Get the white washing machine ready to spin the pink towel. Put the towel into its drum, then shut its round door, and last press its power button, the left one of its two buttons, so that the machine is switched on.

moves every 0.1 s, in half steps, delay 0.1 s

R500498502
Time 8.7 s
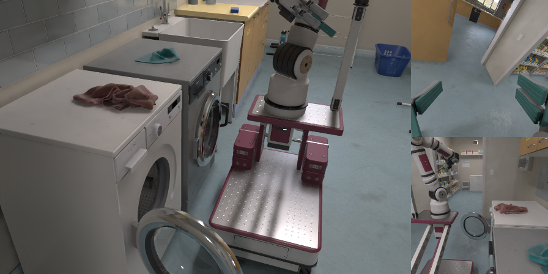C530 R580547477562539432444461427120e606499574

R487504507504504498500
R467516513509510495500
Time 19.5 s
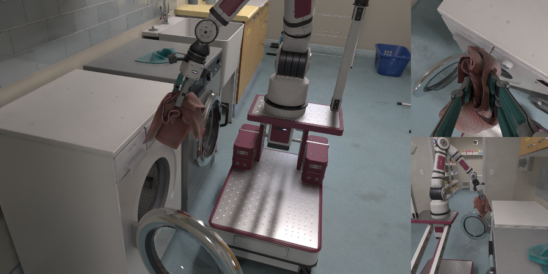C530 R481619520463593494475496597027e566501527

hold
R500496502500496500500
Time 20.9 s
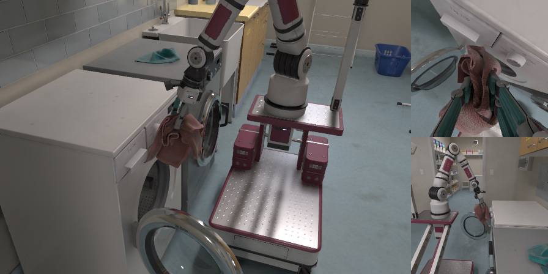C530 R479646520469595498475493597027e541511523

R497574506502496498500
R496572504502496498500e404546555
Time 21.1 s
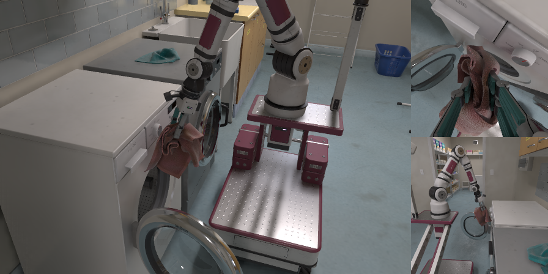C530 R479655521470595499474493596027e530515528

R496582504e398560557
R494594503e394580554
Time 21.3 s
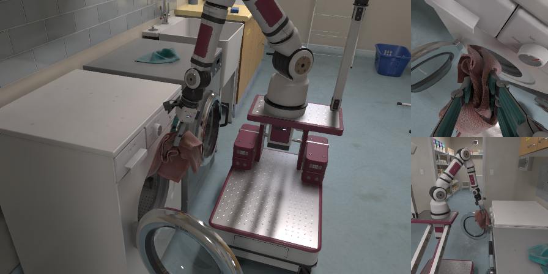C530 R478665521470595500474492596027e519522534

R493598505e399596549
R493600507502496504500e410602538
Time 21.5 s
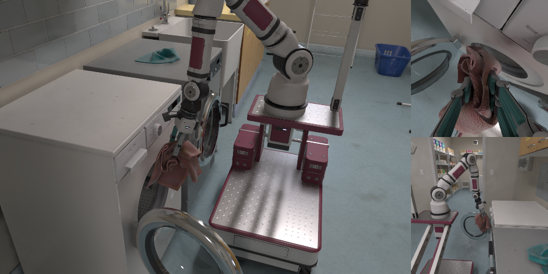C530 R477676522470595499474492596027e508532539

R493598507501496506500e421610533
R493602507501498508500
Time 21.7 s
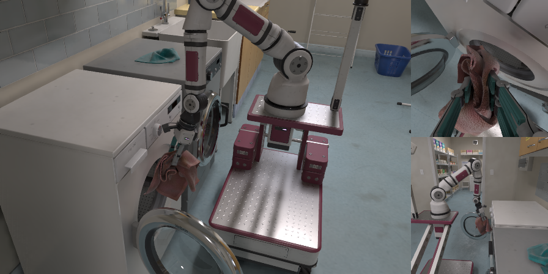C530 R476688522468595500473491596027e499544543

R493600511501498512500
R493600513501496514500
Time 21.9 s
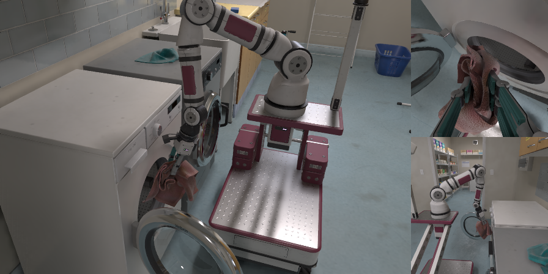C530 R475699523465594500474490596027e492557546

R491602515500496518500
R490602517498496524500
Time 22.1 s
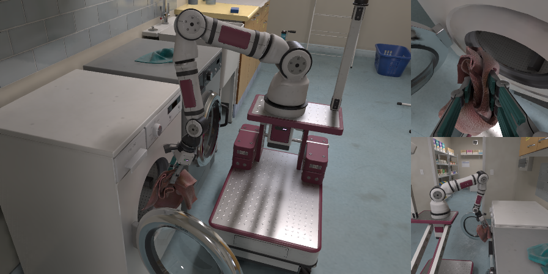C530 R474711525459591499474489596027e487571550

R486602521495496530500
R482596524495498532500e492644523
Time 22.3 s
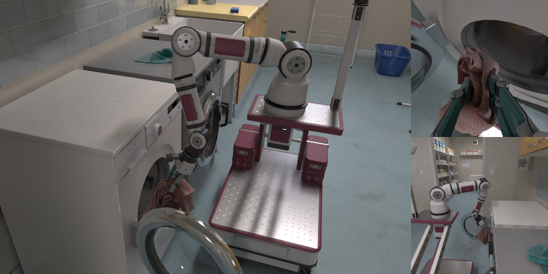C530 R472722527450587497475489596026e485587554

R471590531495500534500e502634518
R458582538495502534500
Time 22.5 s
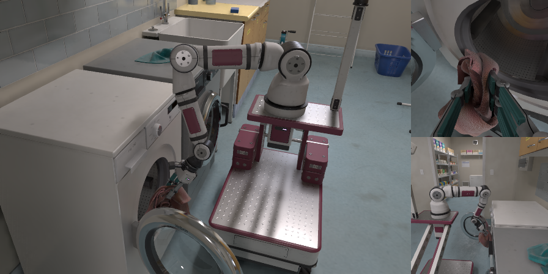C530 R469733530440580495477488597026e485602557

R444572545495504534500
R433562550497506532500
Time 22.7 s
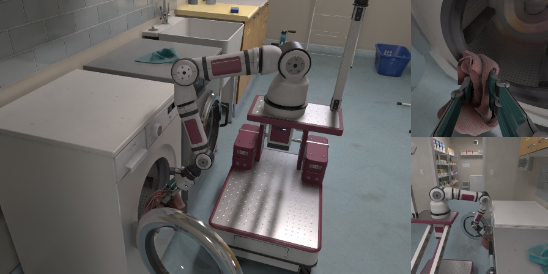C530 R463742535431572495480488597026e487614560

R427546549500510526500
R425536551502512524500
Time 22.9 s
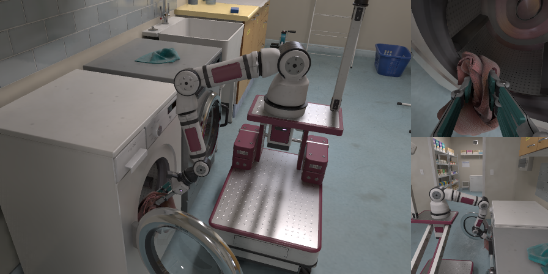C530 R455747540424564497485487598026e489623563

R425524551502512520500e518552498
R425516549502512518500e517544494
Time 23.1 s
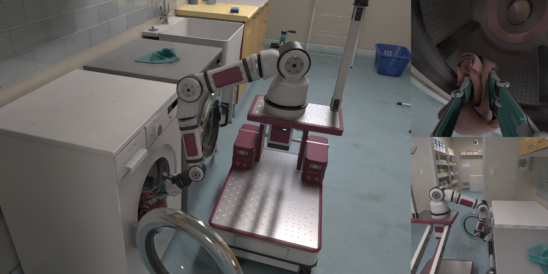C530 R447751545419558500490486599026e492629564

R425510545504514516500e518540498
R429508546507516515500
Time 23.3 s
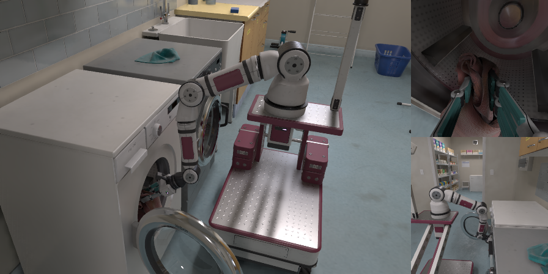C530 R439753550415553504495485599026e493634564

R430502544507516513500
R434498538505514511500
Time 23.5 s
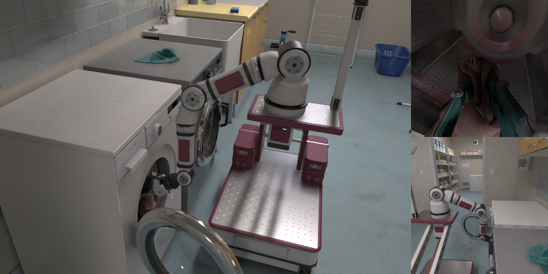C530 R431754555413549510501482598026e496638564

R443496533505512509500
R458496524505514507540
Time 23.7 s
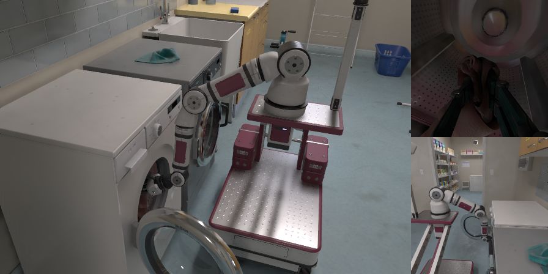C530 R424754559413546514506481598026e497641564

R477496514504510504540
R494500503502504500540
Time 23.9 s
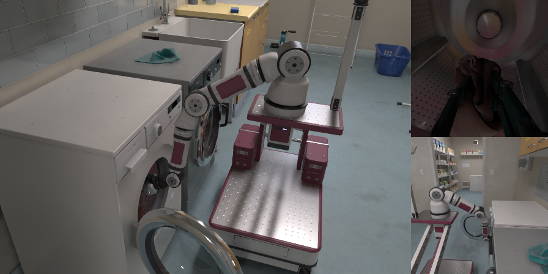C530 R421754561412545518510480597052e498643563

R500498500500500500538
R500496500500500500500
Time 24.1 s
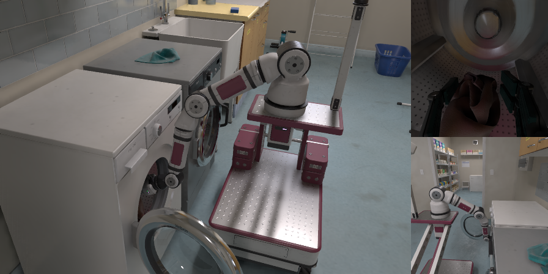C530 R421755561413545518510480597091e498643563

hold
hold
